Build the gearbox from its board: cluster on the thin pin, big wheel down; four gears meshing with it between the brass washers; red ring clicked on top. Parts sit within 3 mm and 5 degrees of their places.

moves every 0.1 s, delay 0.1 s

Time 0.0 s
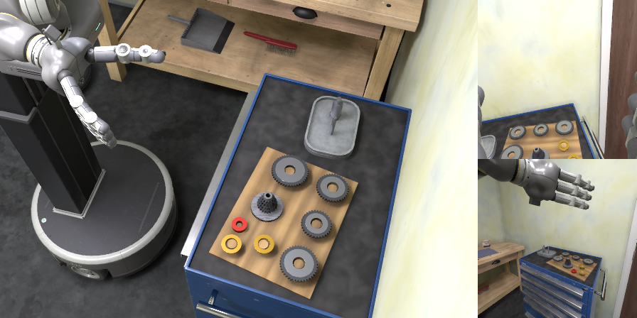C557 R455679402589511455454518413152t500408676i530590678m500590678r470590678e374616512

hold
B505500500
B518500500
B533500500
B541500500
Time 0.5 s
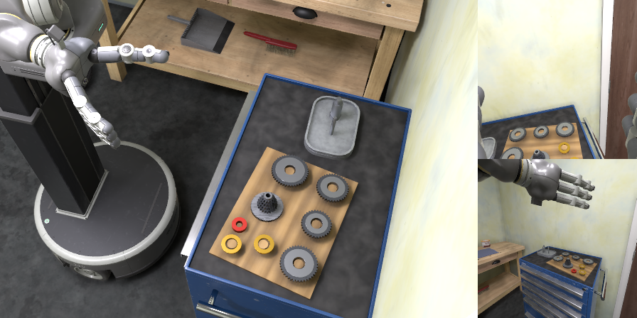C557 R458679401589510455454518413152t500408676i530590678m500590678r470590678e377616511

B540500501
B529500501
B512500500
hold
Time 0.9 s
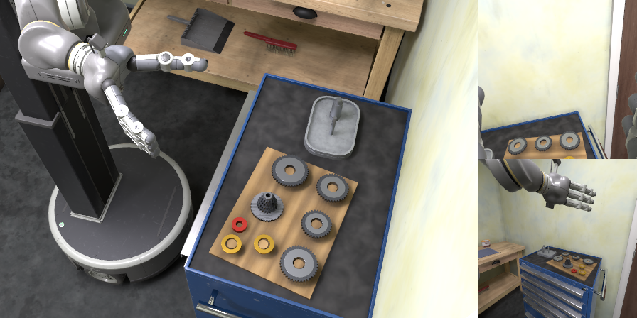C557 R475680397589511455454518413152t500408676i530590678m500590678r470590678e393616507

hold
hold
hold
hold
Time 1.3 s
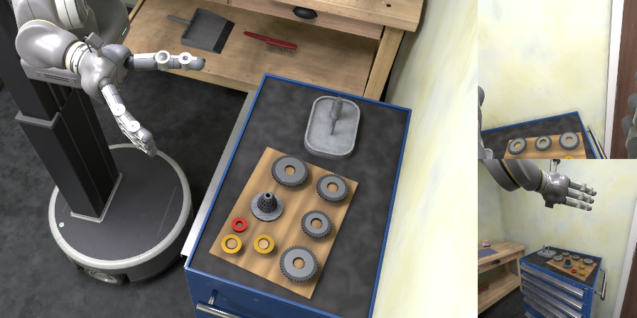C557 R474679397589511455454518413152t500408676i530590678m500590678r470590678e393616507

hold
hold
Ri500506497r500506497
Ri500517492r500517492
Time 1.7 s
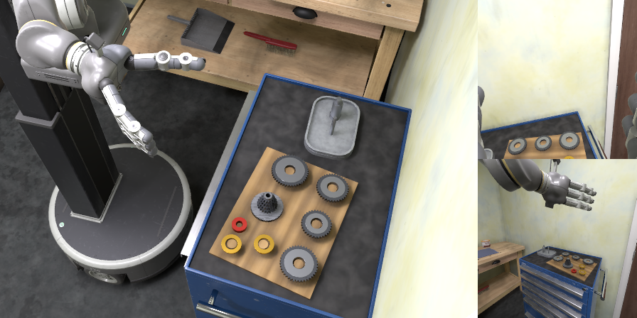C557 R474679397589511455454518413152t500408676i530590678m500590678r470590678e393616507

Ri500522488r500522488
Ri500522487r500522487
Ri500517488r500517488
Ri500513490r500513490
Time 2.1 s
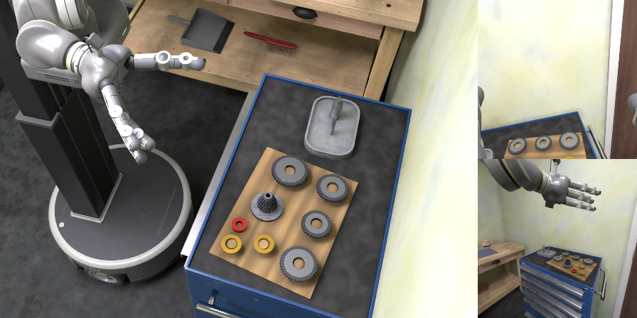C557 R474679397589511455454518413152t500407676i530615665m500590678r470615665e393616507

hold
hold
R501501500t500504500m500496500
R502502500t500512500m500488500
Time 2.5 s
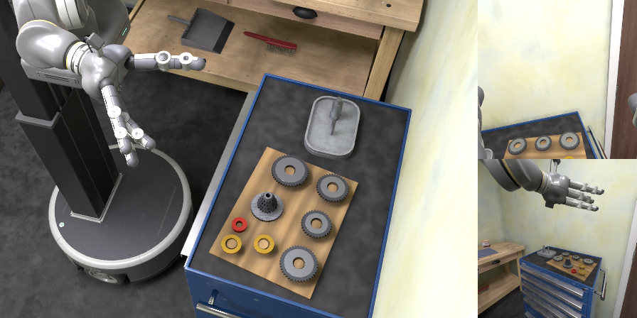C557 R474679397589511455454518413152t500407676i530624657m500590678r470624657e393616507

R501502500
Rt500510499m500490499
Rt500508499m500490499
Rt500507500m500489500
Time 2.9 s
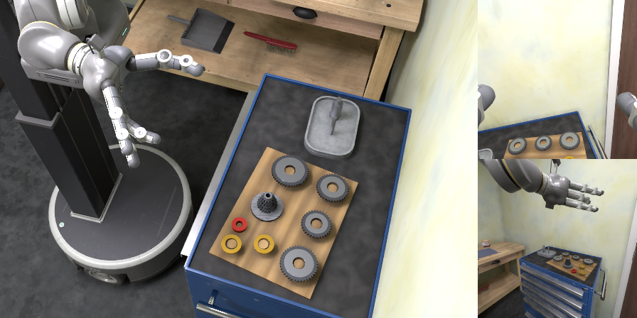C557 R474680397589511455454518413132t500420676i530625657m500576678r470625657e394616507

Rt500507500m500488500
Rt500507500m500487500
R502501500t500507500m500488500
R504504499502500501500t500508500m500488500
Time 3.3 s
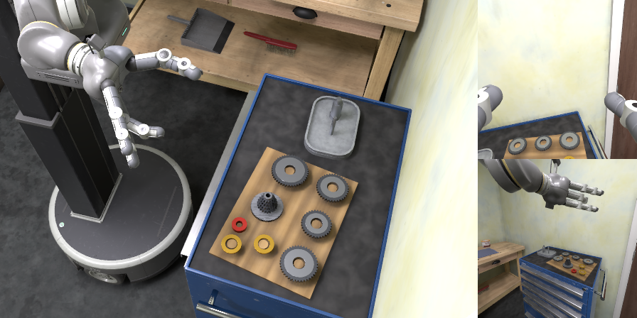C557 R474680397589511455454518413109t500429676i530625657m500561678r470625657e394616507

R507508497503500503500t500508499m500488500
R510512495504501504500t500509499m500488500
R513515495505501504500t500509500m500490500
R515518495506501505500t500510500m500495500
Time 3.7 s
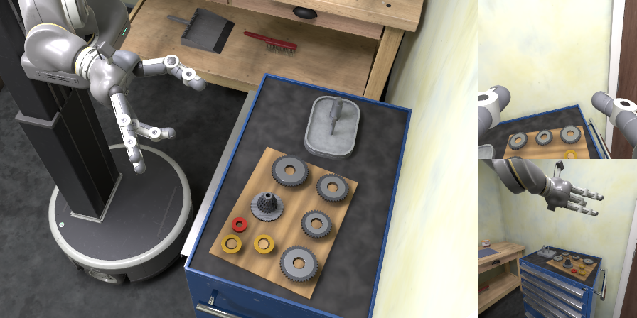C557 R478684395588517455452520414086t500438676i530625657m500547678r470625657e394616504

R517521494507501506500t500510500m500496500
R520524494507502507500t500510500m500498500
R522527494508503508500t500511500
R523529495508503509500t500504500i500499500m500492499r500499500
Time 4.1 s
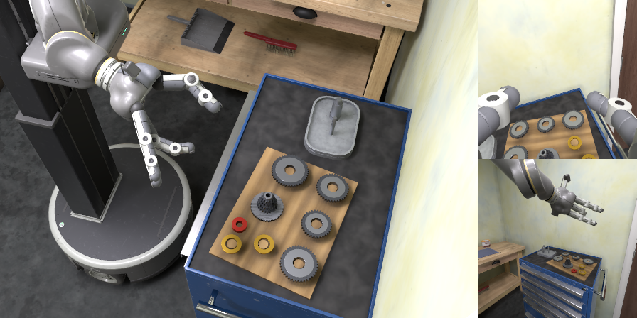C557 R486694392585529456448525418070t500448676i530625657m500542678r470625657e397616498

R523530496508504509500t500502500i500500499m500499500r500500499
R524531498508505510500t500503500i500501499m500497500r500501499
R524532500508505511500t500504500m500503500e517503484
R525533502507506511500m500503500e521504485
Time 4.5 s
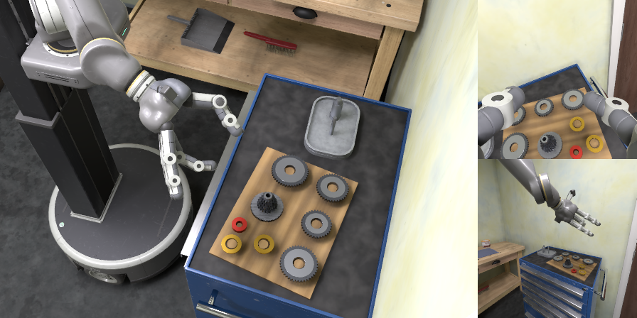C557 R496708391577546456440527424063t500453676i530625656m500539678r470625656e401617489

R527538504508507512500e525506484
R527537504506507512500
R523531506504507511500
R520528509504507511500
